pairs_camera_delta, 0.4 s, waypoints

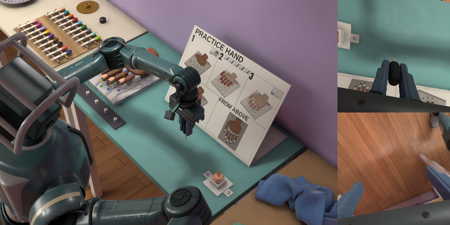R -77 549 998, 3 70 71, -41 -64 65, 110. L 55 52 1538, 1 69 72, -64 -55 54, 18. Base. Camera 2045, -3 -70 -72

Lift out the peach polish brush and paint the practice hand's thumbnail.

R: position x=+0 y=+0 z=+0 rotation rx=+0.1 ry=+0.0 rz=+0.0 | L: position x=+88 y=+77 z=-74 rotation rx=+0.0 ry=+0.5 rz=-0.3 grip=-10 | base forward=+0 left=+0 turn_left=+0.0
